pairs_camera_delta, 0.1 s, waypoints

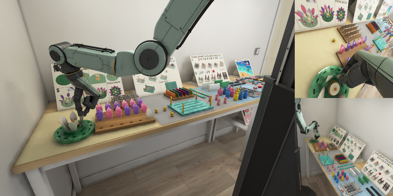R -292 67 622, -21 98 4, 66 11 74, 0, tips 20 47 148, 22 65 150, 8 54 77, -14 51 68. Base. Camera 357, -2 -93 -36

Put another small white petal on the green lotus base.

position x=+0 y=-6 z=-2 rotation rx=+0.2 ry=-0.2 rz=-0.2 grip=+1 thumb thumb_x=+2 thumb_y=+10 thumb_z=-3 index index_x=+2 index_y=-9 index_z=-3 middle middle_x=+0 middle_y=-1 middle_z=+0 ring ring_x=+0 ring_y=+0 ring_z=+0 | base forward=+1 left=+0 turn_left=+0.0
